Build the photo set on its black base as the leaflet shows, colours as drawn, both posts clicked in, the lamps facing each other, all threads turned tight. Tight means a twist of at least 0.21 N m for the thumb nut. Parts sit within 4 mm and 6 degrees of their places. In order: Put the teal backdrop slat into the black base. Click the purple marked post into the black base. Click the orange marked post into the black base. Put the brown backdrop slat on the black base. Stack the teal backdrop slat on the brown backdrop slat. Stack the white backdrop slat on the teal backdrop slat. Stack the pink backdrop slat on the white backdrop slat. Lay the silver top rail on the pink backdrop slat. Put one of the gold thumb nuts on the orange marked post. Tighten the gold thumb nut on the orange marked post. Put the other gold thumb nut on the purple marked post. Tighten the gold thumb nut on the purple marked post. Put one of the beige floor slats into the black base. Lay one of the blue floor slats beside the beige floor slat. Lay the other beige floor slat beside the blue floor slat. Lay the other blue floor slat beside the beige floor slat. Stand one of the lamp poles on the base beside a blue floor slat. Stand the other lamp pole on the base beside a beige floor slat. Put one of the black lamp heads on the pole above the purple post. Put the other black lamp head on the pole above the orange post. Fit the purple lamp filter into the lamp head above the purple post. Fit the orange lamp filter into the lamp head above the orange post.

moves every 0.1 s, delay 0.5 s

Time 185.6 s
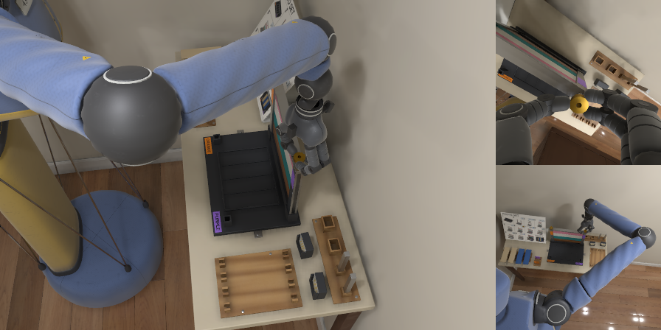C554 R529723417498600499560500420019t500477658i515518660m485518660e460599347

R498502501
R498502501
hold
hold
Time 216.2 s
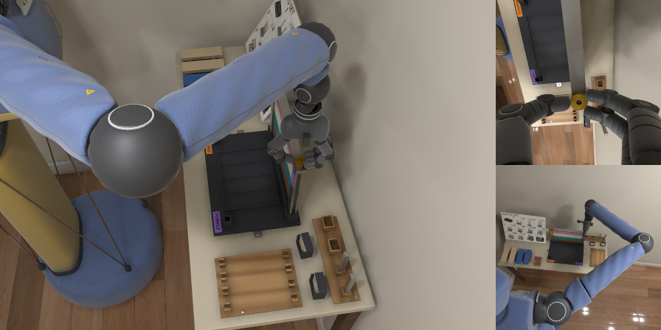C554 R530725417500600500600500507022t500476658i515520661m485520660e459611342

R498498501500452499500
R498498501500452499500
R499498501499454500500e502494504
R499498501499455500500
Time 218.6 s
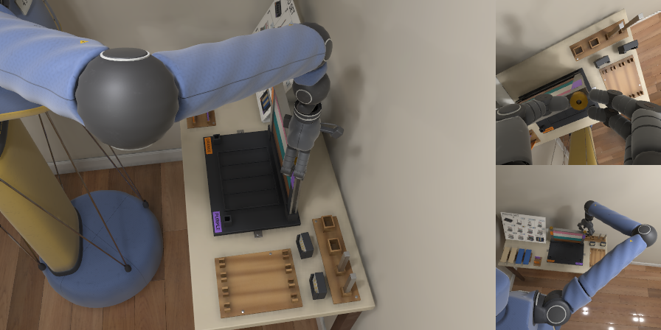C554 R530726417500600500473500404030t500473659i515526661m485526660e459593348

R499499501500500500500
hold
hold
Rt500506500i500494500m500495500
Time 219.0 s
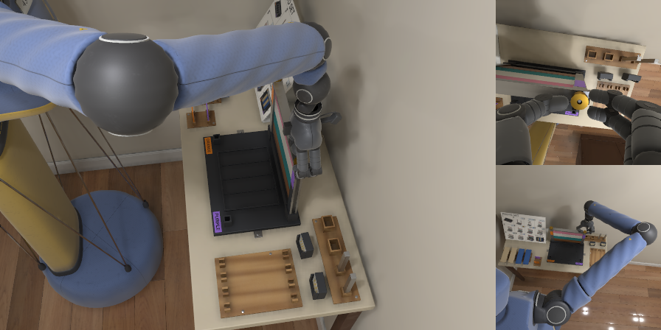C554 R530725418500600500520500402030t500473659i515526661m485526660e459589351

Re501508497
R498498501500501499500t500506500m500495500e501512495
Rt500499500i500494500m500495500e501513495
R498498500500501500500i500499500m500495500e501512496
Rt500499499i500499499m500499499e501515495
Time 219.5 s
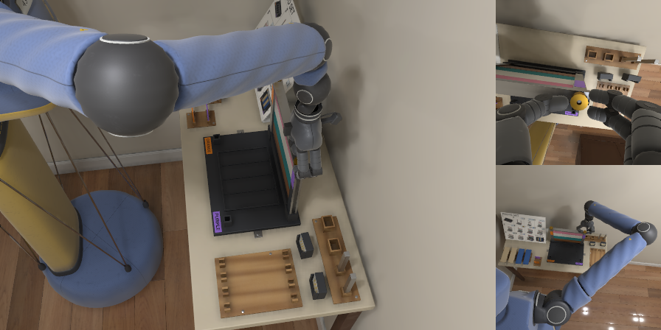C554 R530726418499600500521500402030t500473659i515526661m485526660e459590351

R499499501t500508496i500494496m500496497e502514496
R499499502499501500500t500515492i500489494m500490494e502512497
Rt500515492i500488494e502512497
R498499501500501500500t500512494i500489495
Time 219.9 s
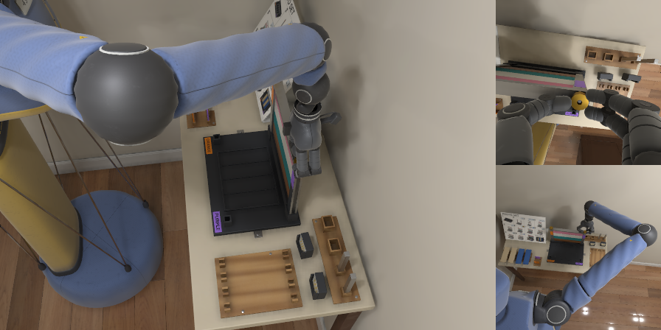C554 R530725418500600500520500402020t500477659i515520661m485521660e459592349

R498500501t500513493i500488494e501513496
R498502501e501514496
R498504501500501500500t500514492i500486493m500487493e502512498
R498506501t500516491i500485492m500486493e502507500
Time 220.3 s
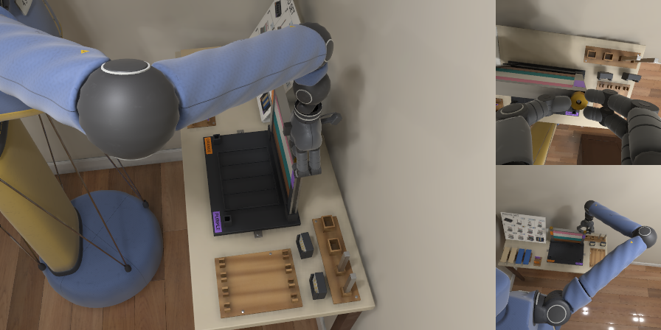C554 R530725417500600500519500402019t500478658i515519660m485519660e459597347

Rt500517491i500484492m500485493
R498506500t500517490
Rt500517491
hold
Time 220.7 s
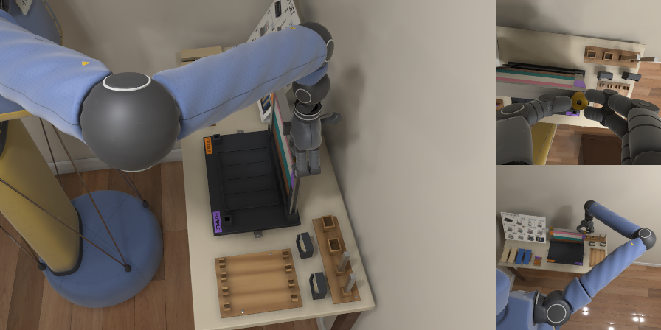C554 R530725418500600500518500402019t500478658i515519660m485519660e459601345

hold
hold
R498506500500501500500
R498506500500508500500
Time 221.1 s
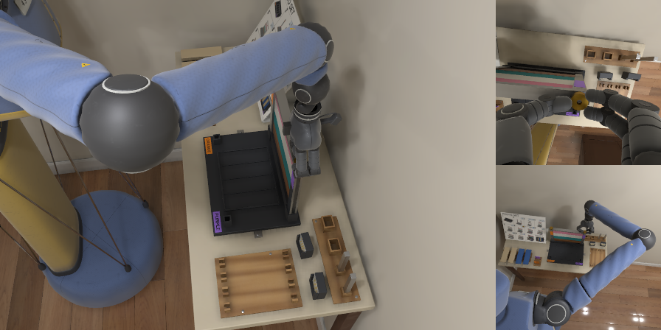C554 R530726417500600500517500401019t500478657i515520660m485520660e459601345

R498506500500516500500
R498506500501525500500
R498506500501531500500
R498505500500534501500e501508498
R498506500500535501500e502507500
R498506501500535500500e501509498
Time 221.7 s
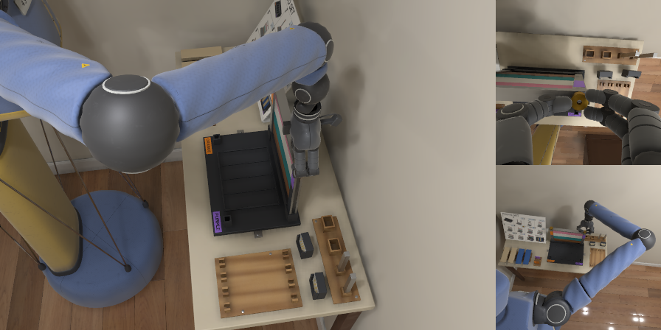C554 R530726417500600500509500400019t500478657i515520660m485520660e459602345

R497505500500535500500e500510497
R497505500500535500500e500510497
R497505501500534500500e500510497
R497505501500534500500e500509497
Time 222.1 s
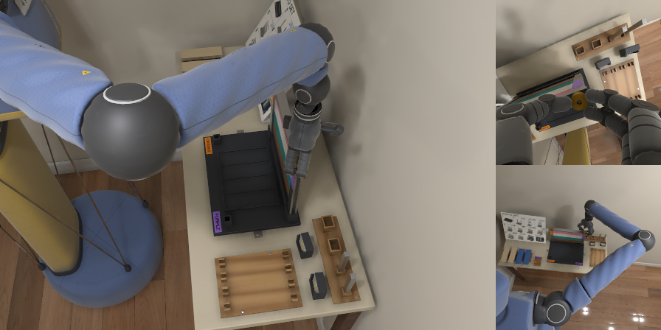C554 R530726417500600500464500407019t500478657i515520660m485520660e459604344

R497505501500534500500e500509497
R497505501500534500500e500510497
R496505501500535500500e500509498
R496505501500535500500e500508498
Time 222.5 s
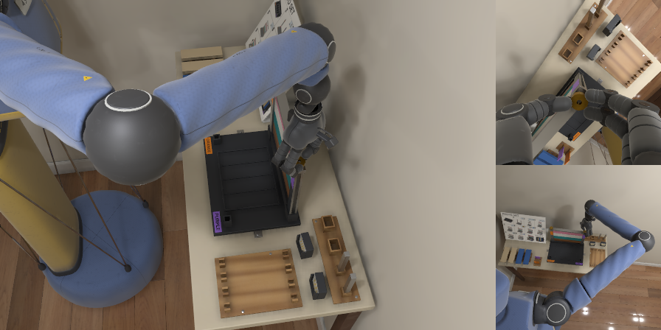C554 R530726417500600500422500437019t500478657i515520660m485520660e459606344

R496505501500534500500e501509499
R497505502500534500500e501508499
R497505502500535500500
R496505502500535500500
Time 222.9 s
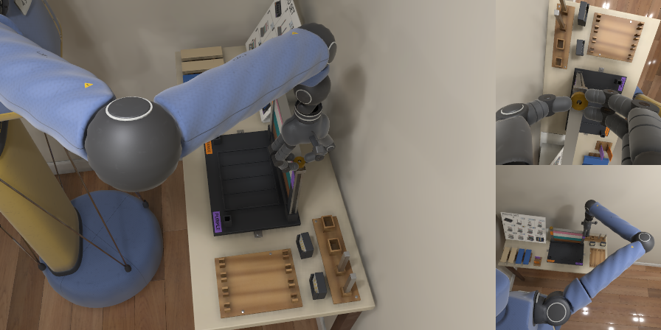C554 R530726417500600500401500483019t500478657i515520660m485520660e459608343

R496505502500535500500e501505500
R497505502500534500500e501495502
R497505502500534500500e502497503
R497505502500534500500e501504500
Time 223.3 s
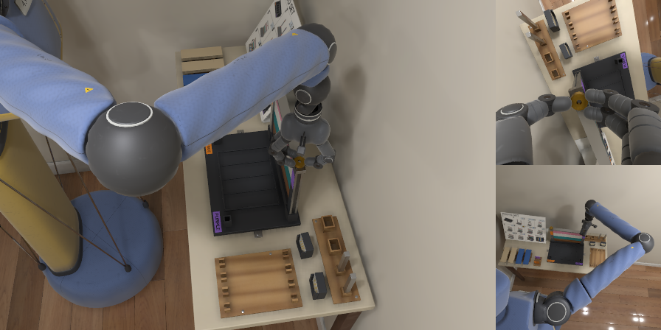C554 R530726417500600500406500534019t500478657i515519660m485519660e459610342

R497505502500534500500e500507498
R497505502500534501500e501508499
R497505502500534501500e502509500
R497505503500535500500e501508499
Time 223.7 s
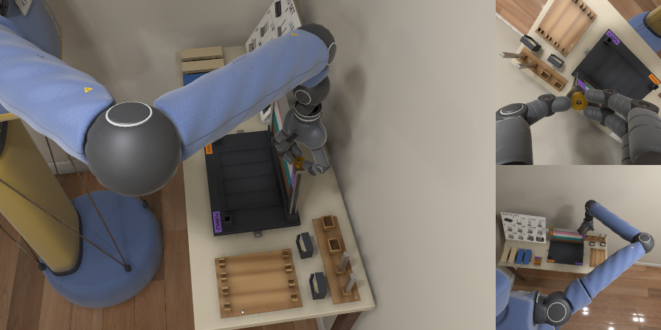C554 R530726417500600500435500576019t500478657i515519660m485519660e459610342

R497505503500535500500e501500501
R497505502500534500500e501496502
R498505503500534500500e501499501
R498505503500535500500e502505501
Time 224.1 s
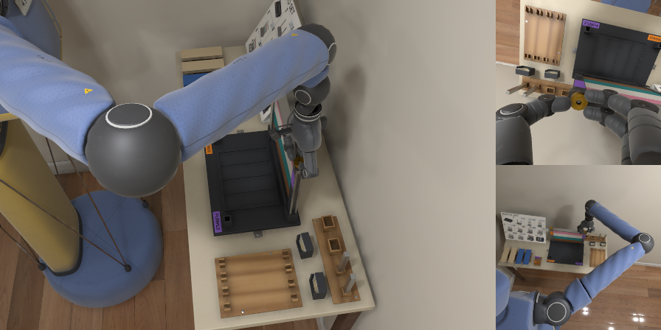C554 R530726417500600500481500598019t500478657i515519660m485519660e459610342

R498505502500534500500e501508499
R499499501500488500500e499502498
hold
hold
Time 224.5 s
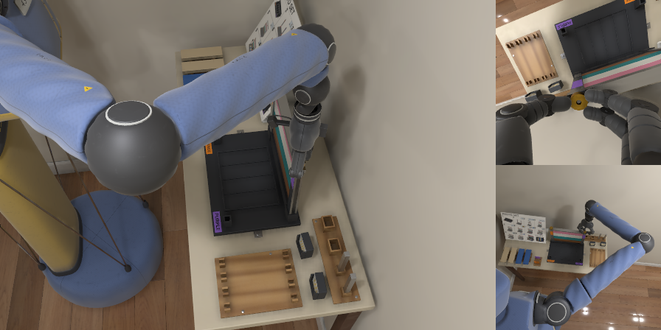C554 R530726417500600500526500597019t500478657i515519660m485519660e459609342

hold
hold
R499501501
R498503501
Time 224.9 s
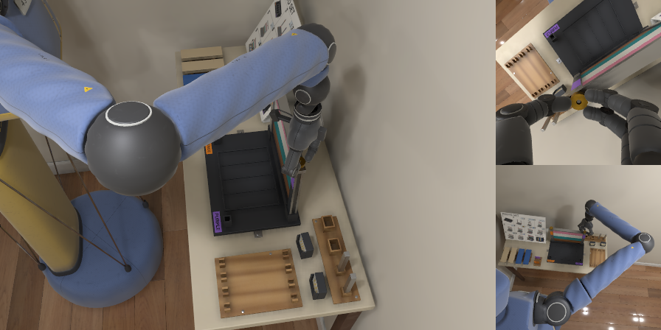C554 R530726417500600500544500590019t500478658i515519660m485519660e459610342

R498504501
R498506501500499500500
R498506501500494500500
R498506501500487500500
R499506501499478501500e502500502
R499506501499470501500e503497504
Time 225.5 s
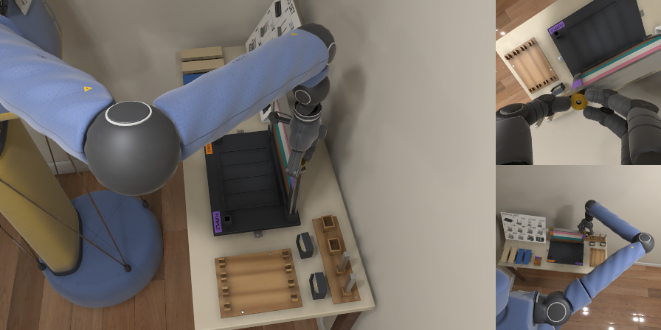C554 R530726417500600500540500592019t500478658i515519660m485519660e459610342

R499506501499464500500e502497503
R499506501500459500500e501498502
R499506501500457500500e501499502
R499506501499458500500e502498503
